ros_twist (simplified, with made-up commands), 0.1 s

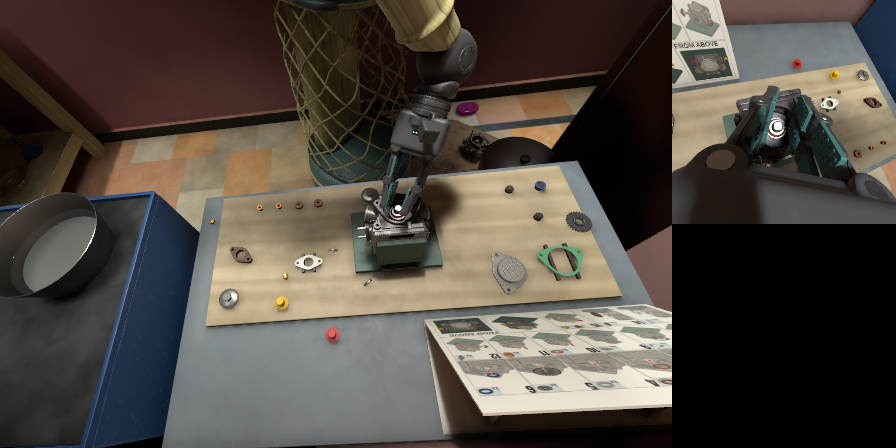R 626 -576 187, 19 -68 -71, -97 -26 0, 24. Camera 785 -843 670, -39 29 -87, 74 67 -10

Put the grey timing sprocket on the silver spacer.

twist: {linear: {x: 0.000, y: 0.000, z: 0.000}, angular: {x: 0.00, y: 0.00, z: 0.00}}
gripper: {position: 0.024}
